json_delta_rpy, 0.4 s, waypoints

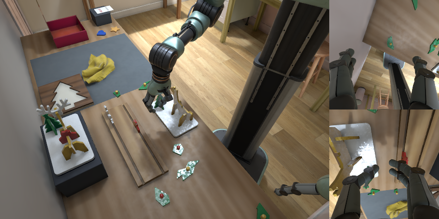R 345 -322 126, 7 -9 -99, 91 -40 10, 22, tips 0 -20 145, 12 19 147, -12 19 147. L 470 219 247, 0 0 -100, 0 -100 0, 126, tips 0 75 145, 12 -74 147, -12 -74 147. Base. Camera 778 23 762, -53 -37 -76, -58 81 0

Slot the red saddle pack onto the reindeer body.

{"right": {"position": {"x": 70.8, "y": -57.0, "z": 0.5}, "rotation": {"roll": 3.7, "pitch": 0.4, "yaw": -0.8}, "thumb": {"thumb_x": 0.0, "thumb_y": -0.3, "thumb_z": 0.1}, "index": {"index_x": 0.0, "index_y": -0.1, "index_z": 0.3}, "middle": {"middle_x": 0.0, "middle_y": 0.1, "middle_z": 0.0}}, "left": {"position": {"x": -0.6, "y": 0.1, "z": -0.1}}, "base": {"forward": -0.1, "left": 0.1, "turn_left": 0.0}}
